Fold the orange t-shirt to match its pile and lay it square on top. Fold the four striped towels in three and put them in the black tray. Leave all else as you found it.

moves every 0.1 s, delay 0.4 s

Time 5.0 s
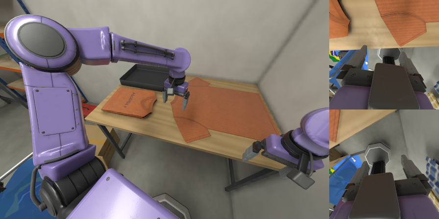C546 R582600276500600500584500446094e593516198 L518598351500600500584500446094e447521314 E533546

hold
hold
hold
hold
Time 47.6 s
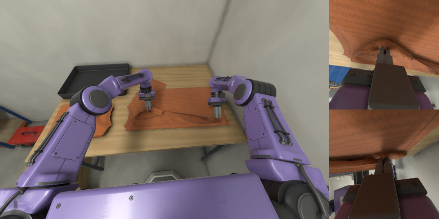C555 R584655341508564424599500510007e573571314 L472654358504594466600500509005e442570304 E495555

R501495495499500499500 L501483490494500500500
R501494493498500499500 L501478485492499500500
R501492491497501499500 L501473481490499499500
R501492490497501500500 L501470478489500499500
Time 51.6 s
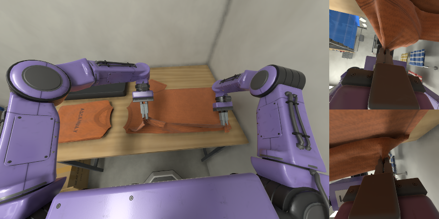C555 R586646322508553415600499510006e578556311 L476619317507564424599500510004e427546298 E495555

R501500485 L501500485 B512500500
R501499485 L501500484 B513500500
R501499483 L501499483 B514500500
R502499483 L501499483 B515500500
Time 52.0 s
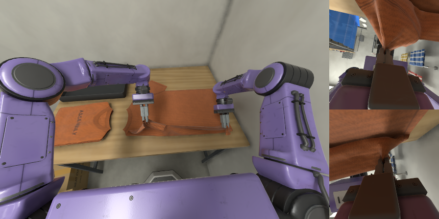C555 R586646319509553415600499510006e579554310 L476619313507564424599500510004e426545296 E495555

R502500483 L501500483 B515500500
R502500482 L501500482 B516500500
R501500481 L501500481e492496496 B516500500
R501500481 L501500480 B516500500
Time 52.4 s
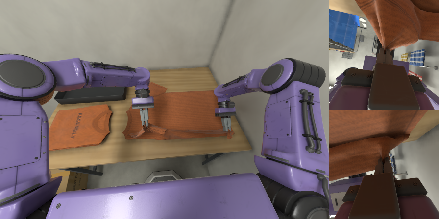C555 R587645312509553415600499510006e581549308 L477619307507564424599500510004e423541295 E495555

R501500480 L502500480 B517500500
R502500480 L502500480 B517500500
R502500480 L502499480 B517500500
R502500480 L502499480 B517500499
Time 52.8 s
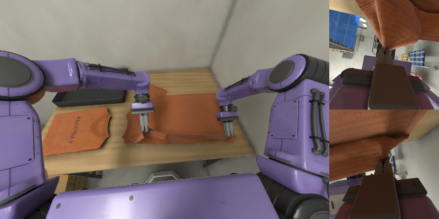C555 R587646306509553415600499510006e582547306 L477619301507564424599501510004e422540293 E495555

R502499479e509492492 L501499479 B517500499
R502499480 L501500480 B517500500
R502500480 L501500480 B517500500
R502500481 L502500481 B517500500
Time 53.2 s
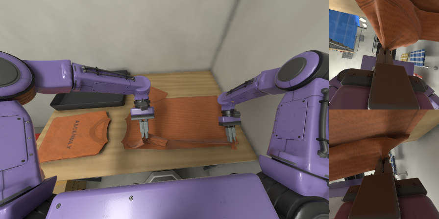C555 R588646299508553415600499510006e584544304 L478619293507564424599500510004e419537291 E495555

R501500481 L502500481e494498497 B517500500
R501500481 L502500481 B516500500
R501499482 L501500481 B515500500
R502499482 L501500482 B515500500
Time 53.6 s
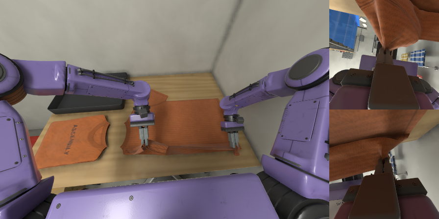C555 R589646290508553415600499510006e587540302 L479619285507564424599500510004e417535289 E495555

R502500483 L501499482 B515500499
R502500484 L501499484 B514500499
R501500485 L501500485 B513500500
R501499485 L501500486 B512500500
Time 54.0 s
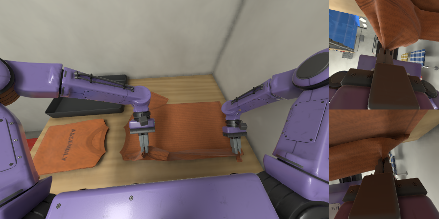C555 R589646283508553415600499510006e589538299 L479619277507564424599500510004e416534288 E495555

R501500486 L501500486 B511500500
R501500487e506497494 L501499487 B510500500
R501500488 L501499488 B509500500
R501500490 L501500490 B509500500
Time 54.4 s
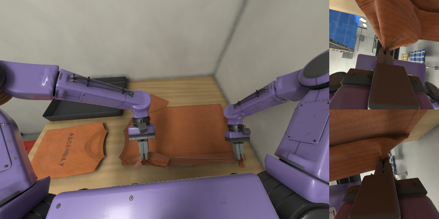C555 R590646278509553415600499510006e590537297 L480619272507564424599500510004e415533286 E495555

R501499491 L501500491 B508500500
R500500493 L500500493 B506500500
R500500494 L500500493 B505500500
R501500494 L500499494 B504500499
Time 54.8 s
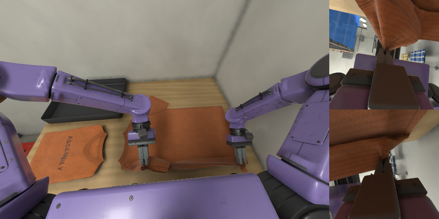C555 R590646273508553415600499509006e592536296 L480619267507564424599500510004e415532285 E495555

R501499495 L501500496 B503500499
L500500498
R500500499 B501500500
hold
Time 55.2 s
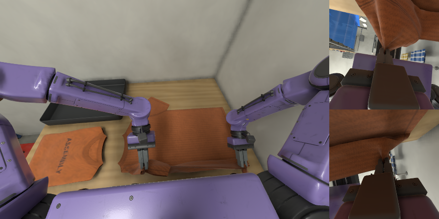C555 R590646270508553415600499510006e592536295 L481619264507564424599500510004e415531284 E495555

hold
hold
hold
hold
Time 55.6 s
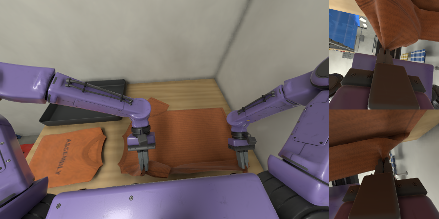C555 R591645269508553415600499510006e592535295 L481619263507564424599500510004e414531284 E495555

hold
E498503
E489517
E477536
E470547
E476539
hold
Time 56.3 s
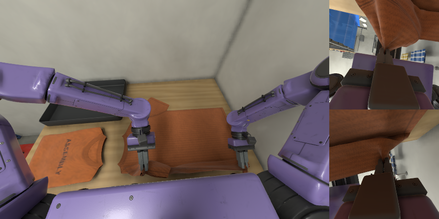C555 R591645269509553415600499510006e592535295 L481619263508564424599500510004e414531284 E495555

hold
hold
hold
hold
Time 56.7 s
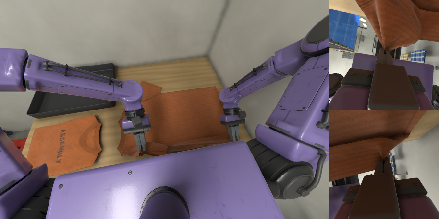C565 R586643281518553417598499520006e585532307 L477616264516564425598500521004e409528277 E489565

hold
R499500500499500500500 L502501496498500499500
R499500501497500500500 L503503493495500499500
R498501503495499499500 L505506490492500498500
R498501504493499499500 L505508491489500497500
R497502506492499498500 L502509498488500497500
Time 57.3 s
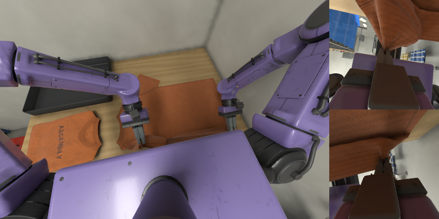C566 R586642282519553417598499522006e584532308 L477616264517564425598500522004e409528276 E488566

R497502506491500498500 L499509508488500497500
R498501507491500498500 L495509520489500498500
R498501507491500498500 L493509530490500498500
R498501507491500498500 L492510538490500498500
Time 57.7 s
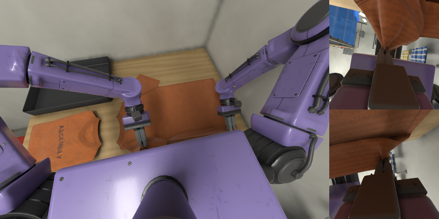C566 R585643284520547414597500522006e581536312 L479618260518555418598500522004e410534282 E488566

R498502507491500498500 L491510541490500498500
R499502507492500498500 L491512538490500498500e507531515
R499502506492500498500 L492514534491500498500
R498502506493500499500 L494517529492500498500
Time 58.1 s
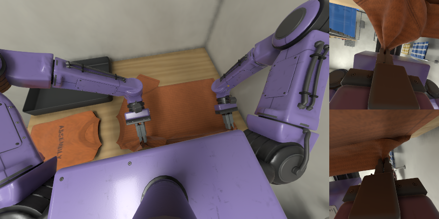C566 R584643286521537409597500522006e578541316 L477621267520544412598500522004e411540287 E488566

R498503506493500499500 L494520526492500498500
R499504506493500499500 L495524524492500498500
R499504505493500498500 L495526522493500498500
R499504504494500498500 L496526519494500499500
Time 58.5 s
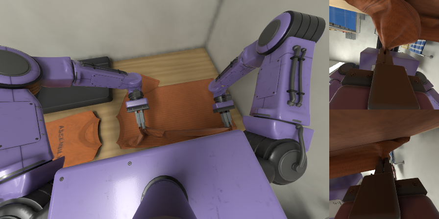C566 R583644288522526406597500522006e574548319 L474625281521531407598500522004e414552292 E488566

R499504504495500499500 L496525516495500499500
R499503503496500499500 L497520512496500499500
R499502502497500499500 L498515508497500499500
L499508504
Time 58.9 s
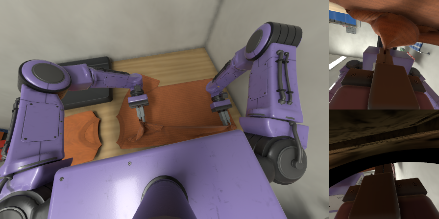C566 R583645291522516404597500522006e570556323 L472635292522520404597500522004e421568297 E488566

hold
hold
hold
hold
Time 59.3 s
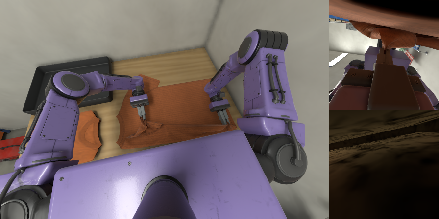C566 R582646292522511403597500522006e569559324 L470642296522514404597499522004e425577298 E488566

L500500500
R500500500
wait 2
R500501503500500501517 L499501503499500500519
R499501506500500501536 L498502508499500501538
R498501512501500501500 L497501513500500501500
R496500517503500501515e501497499 L496500517502500501515
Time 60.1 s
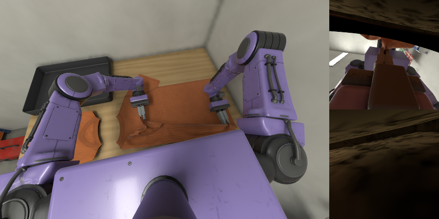C566 R582646292522510403597500522006e569559324 L471642296522514404597500522004e425577298 E488566

R495498522506500501500 L496499521503500501500
R494496526508500502500 L495498523505500501500
R494494527511500502500 L495497523509500502500
R494492527513500503500 L495495523512501502500
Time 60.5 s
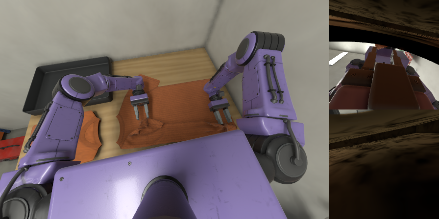C566 R582647294522511403597501523042e568560324 L470643299522514403597500522042e427578298 E488566

R494491526514500503500 L496493523514501503500
R495490525514500503500 L496491522515500503500
R495489525515500503500 L496489522515500504500
R495487524515500504500 L496488522515500503500
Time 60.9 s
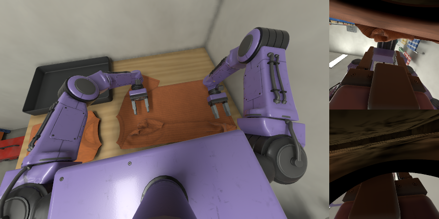C566 R580645303522521405597500523058e568556323 L468642307522521405597501523058e429579298 E488566

R495485524515500504500 L497486521515500503500e494479499
R496484523515501503500 L498485520515500503500e495477498
R496484521513501503500 L498485518514500503500e495477497
R496486518512500503500 L498486515512500503500
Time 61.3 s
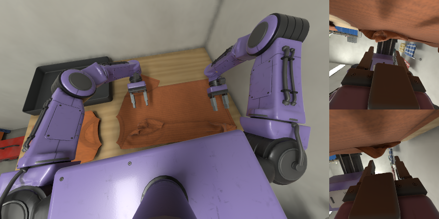C566 R578642313521539410597500523058e570548320 L466639315520539410598500522058e430572299 E488566

R497488515509500502500e507486490 L498488511509500502500
R498491510507500501500 L499491508507500502500
R499495505 L499495505
R500498502
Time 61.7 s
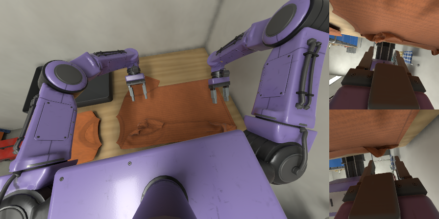C566 R576635323518558420598501522058e573537315 L465633324518558420598500522058e428562298 E488566

hold
hold
hold
R501501494501501500500 L502502493501500500500
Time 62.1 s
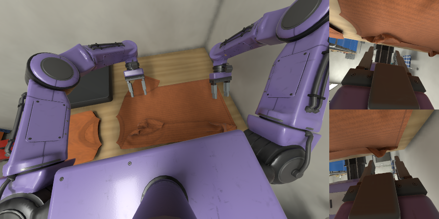C566 R575632326517564425598500522058e574534313 L465630327516564425598501522058e428559298 E488566

R502502488503502500494 L503504487503500500497
R504503480505504501500 L505506478505501500500
R505504473506505501488 L507508472507501501500
R506506466508507501500 L509510465508502501500
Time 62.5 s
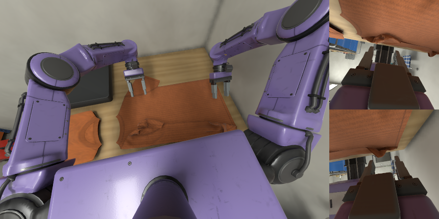C566 R575632326517564425598500522058e574534313 L465630327516564425598501522058e428559297 E488566

R506507461509508501495 L509512461509502501495
R506508459510508501500e524481471 L509513460510502501500
R505508458509508501494 L509513460510502502500e489478488
R504509458509508501500 L509513461509502502500e492482490
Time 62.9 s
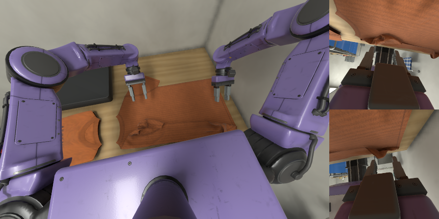C566 R577634318512569429599500517046e580528307 L467633318515569429598500521055e423550294 E488566

R504509457509509501496 L509513462509502501496
R503509454508510500500 L509513462508502501500
R501509451507511500496e501485476 L509512461507502501500
R500510454507511499500e491486485 L508513464507502501500
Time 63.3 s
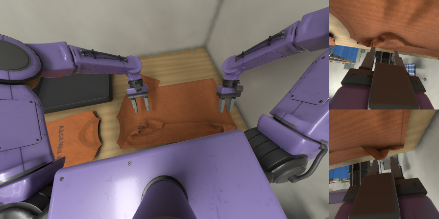C566 R579637303504577437600500506035e588521296 L471638303511578438598500518050e419542290 E488566

R500512462506510499500e490491494 L507514470506502501500
R499517476504507499500e496502507 L505518479504501500500
R499522488502504500500e503513518 L503521487502500500500
R499524496e505518522 L502520494
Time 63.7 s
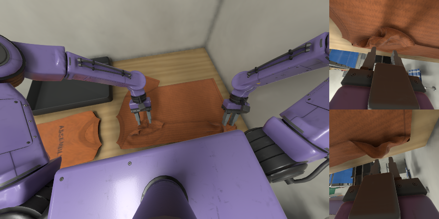C566 R580641288497583444600500495027e590517288 L474642291509583445599500516046e419537288 E488566

R499521499e504517520 L501517498
R499513500e502511512 L500510499
Re501504505 L499504499
hold
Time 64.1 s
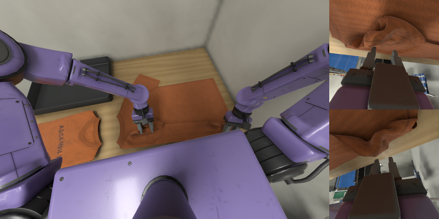C566 R580648277492586450599500484027e589519292 L476650281507587450599500514046e423537289 E488566

hold
hold
hold
R501500503500500500497 L500501502
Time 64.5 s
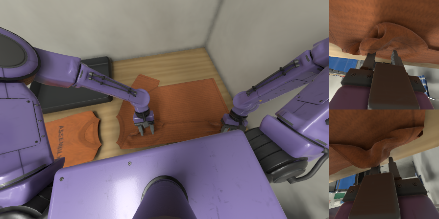C566 R580652277492586450599500484027e590521295 L476653281507587450599500514046e424539290 E488566

R502501506500500500490 L499501505
R503502511 L499502509
R503502515500500500497 L498503512500500500497
R503502519 L498503515
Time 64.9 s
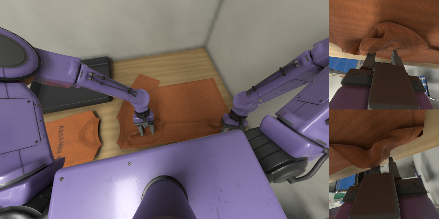C566 R580652277492586450599500484027e590521295 L476653281507587450599500514046e424539290 E488566

R504502521500500499497 L497503518
R504503521 L497502520500501501500
R504503519 L497502521
R504502518 L498501522e498508503
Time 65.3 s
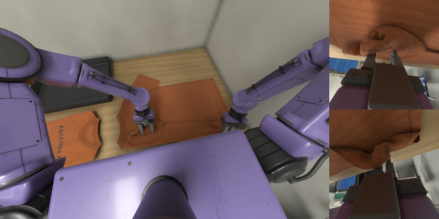C566 R581653280492586450599500484014e590522296 L476654284507586450599500514043e424540291 E488566

R504502517 L497500522
R503502516 L497500523
R503502516 L497500523
R503502516 L497501523
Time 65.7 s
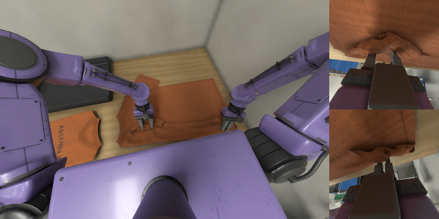C566 R582654288493586450599499484011e591524298 L475655291506586450599500513043e425543292 E488566

R504502516 L497501523
R504502516 L497501524
R504501517e506506501 L497500524
R505501519e506506502 L497500524
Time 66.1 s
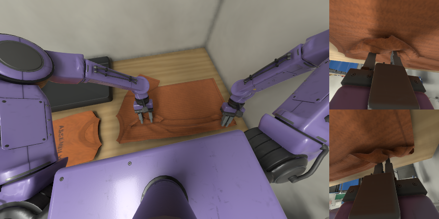C566 R583654294493586450599499484011e591526299 L474655299506586450599500513043e424546293 E488566

R506501520 L497500525
R506501521 L497501526
R506501522 L496501525
R505501522 L496501524
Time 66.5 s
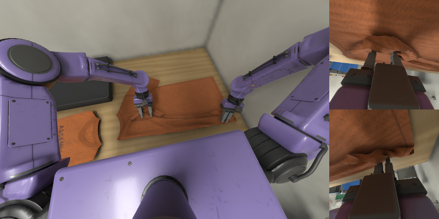C566 R585655301492586450599500484011e593529300 L472655309506586450599500513043e425550295 E488566

R504501521501500500503 L497500522
R501501520 L498500520
R499500519501499500507 L498500518501499500503e501510502
R498498518501497500500 L497498516
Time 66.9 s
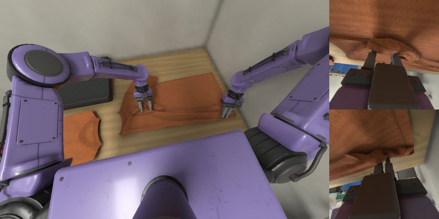C566 R587655308492586450599500484010e593531302 L471655317506586450599500513043e427553296 E488566

R496496518501495500506 L497496514501499500500
R495492517501494500500 L498493513
R494490516501494500505 L498490512501499500500
R494486515501494500500 L498487512501499500500
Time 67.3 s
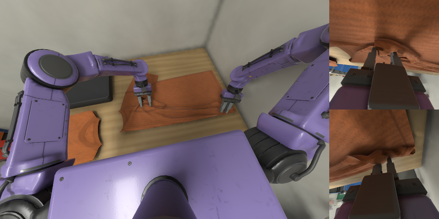C566 R587655316493587451599500485018e592533304 L470655326507587450599500514046e428557297 E488566

R493484515501494500505 L499485511502499500503
R491482515501494500500 L499484509
R491481514501494500504 L499482508501499500500
R490481513501494500500 L499482506
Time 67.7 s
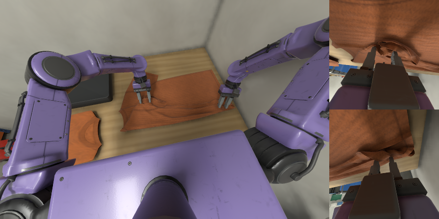C566 R586652323496587451600500492029e589532305 L469652330507587451599500515046e429557297 E488566

R491482510501495500500 L499484505501499500500
R492486507 L499488502
R494490505500498500500e499496497 L499491501
R497494503 L499494501
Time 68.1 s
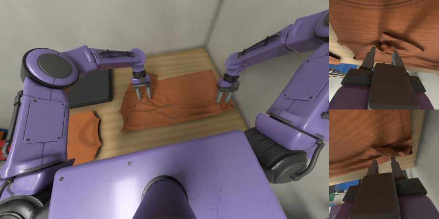C566 R583646327500588452600500499038e587530305 L469647334508588453599500516049e429555297 E488566

R499498501500499500500
hold
hold
hold
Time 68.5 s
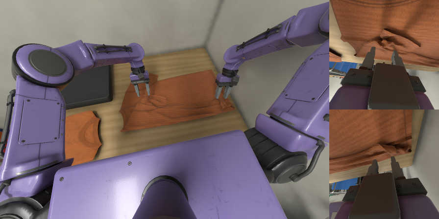C566 R580640331502588453600500504038e585527304 L468642335508588454599500517049e429552296 E488566

R500499500501502499500 L500500500501501500503
R500499500501505498503 L500500500502503499500
R501499499502509496500 L500500501503506498500
R501499498502512494500 L500499501503509497500
R501498498503515493500 L500499502504511496500
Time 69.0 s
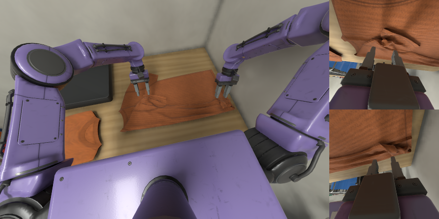C566 R580640331503588453600500505038e585527303 L468641335508588454599500517049e429552296 E488566

R501498499504517492500 L500499502505512496500
R502498498504518492500 L499500502506513496503e493498499
R502499498504518492500 L499499502506513496500
R502499498504518492500 L499500502505513496500
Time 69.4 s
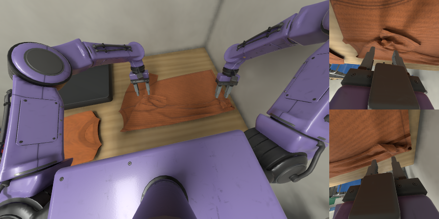C566 R580640331502589455600494493041e583525303 L468641336507590456600497508052e428551296 E488566

R501499498504518491503 L500499503505513495500
R502498498504518491500 L500500502505513495500
R502499497504518491500 L500499502506513495503
R502499497504518492500 L500500501506513496500
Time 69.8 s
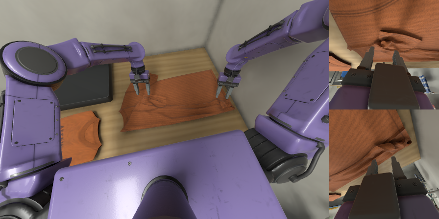C566 R580639330501591460594485469041e579522301 L468641337505592462599491491055e426550295 E488566

R501499498504519492500e489494497 L500500501505513496500
R502499498504519492500 L499500501505513496500
R502500498504518491500 L500500502505512496500
R502500497504518491500 L500500501505513496500
